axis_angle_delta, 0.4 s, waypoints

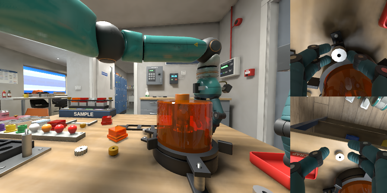R 320 -121 91, 0 -2 -100, -45 89 -2, 31, tips 0 -25 146, 12 23 146, -12 23 146. L 538 -62 64, 0 -1 -100, -93 -37 0, 26, tips 0 22 145, 12 -21 147, -12 -20 147. Base. Camera 186 29 163, 95 31 -3, 31 -95 0

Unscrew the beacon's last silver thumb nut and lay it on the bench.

right position: 0.0 -0.1 0.0; rotation: 0.78 0.62 0.07 0.1; gripper: 3.1; thumb: 0.0 0.0 0.0; middle: 0.0 0.0 0.0
left position: -0.1 0.0 -0.2; rotation: 0.01 -0.01 -1.00 14.9; gripper: 1.8; thumb: 0.0 -0.4 0.0; index: 0.0 0.5 0.0; middle: 0.0 0.4 0.0
